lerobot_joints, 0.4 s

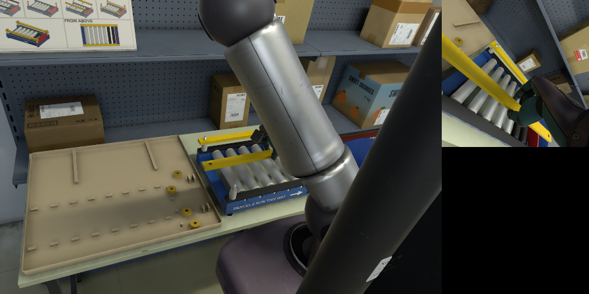R joints -42 41 -71 136 121 37 -126, 428 -126 173, 3 -26 -97, 100 1 3, 11, tips 15 28 124, 15 62 125, 7 45 63, -10 42 56, -22 42 51. Torso joints 666. Base. Camera -157 358 710, 71 -38 -59, -39 -91 13
{"j1.pos": -42.0, "j2.pos": 41.1, "j3.pos": -71.1, "j4.pos": 135.8, "j5.pos": 121.0, "j6.pos": 37.3, "j7.pos": -126.2, "grip.pos": 11, "thumb_x.pos": 15.0, "thumb_y.pos": 27.6, "thumb_z.pos": 124.3, "index_x.pos": 15.3, "index_y.pos": 61.7, "index_z.pos": 125.4, "middle_x.pos": 7.0, "middle_y.pos": 45.2, "middle_z.pos": 62.5, "ring_x.pos": -10.1, "ring_y.pos": 42.1, "ring_z.pos": 56.1, "little_x.pos": -21.9, "little_y.pos": 42.0, "little_z.pos": 50.5, "t1.pos": 665.6, "forward.pos": 0.0, "left.pos": 0.0, "turn_left.pos": 0.0}

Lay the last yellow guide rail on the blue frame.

{"j1.pos": -26.0, "j2.pos": 44.8, "j3.pos": -70.9, "j4.pos": 137.8, "j5.pos": 120.3, "j6.pos": 50.9, "j7.pos": -137.1, "grip.pos": 0, "thumb_x.pos": 16.8, "thumb_y.pos": 47.9, "thumb_z.pos": 117.4, "index_x.pos": 18.2, "index_y.pos": 42.2, "index_z.pos": 117.9, "middle_x.pos": 6.9, "middle_y.pos": 45.2, "middle_z.pos": 62.4, "ring_x.pos": -10.2, "ring_y.pos": 42.3, "ring_z.pos": 55.9, "little_x.pos": -21.4, "little_y.pos": 41.8, "little_z.pos": 51.0, "t1.pos": 665.3, "forward.pos": 0.0, "left.pos": 0.0, "turn_left.pos": 0.0}
